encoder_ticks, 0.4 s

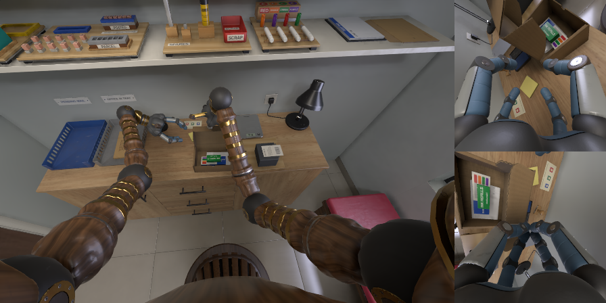R joints -29 26 9 104 -8 -100 49, 760 4 1102, 49 11 -86, 75 -56 36, 7, tips 0 -13 179, 13 0 179, 0 13 179, -14 0 179. L joints 6 42 20 50 39 -107 -14, 798 206 981, 0 -81 -59, -100 0 -1, 80, tips 0 50 179, 50 0 179, 0 -50 179, -50 0 179. Torso joints 521. Base. Head -5 55. Camera 110 -4 1754, 57 -5 -82, -9 -100 0
1716,2347,2155,3233,1957,915,2601,7,0,-13,179,13,0,179,0,13,179,-14,0,179,2121,2524,2273,2616,2493,833,1893,80,0,50,179,50,0,179,0,-50,179,-50,0,179,521,0,0,2048,1991,2674

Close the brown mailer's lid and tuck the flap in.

1734,2372,2159,3135,1961,988,2592,5,0,-12,179,12,0,179,0,12,179,-13,0,179,2120,2522,2273,2621,2495,831,1894,80,0,49,179,50,0,179,0,-50,178,-50,0,179,521,0,0,2048,1991,2674
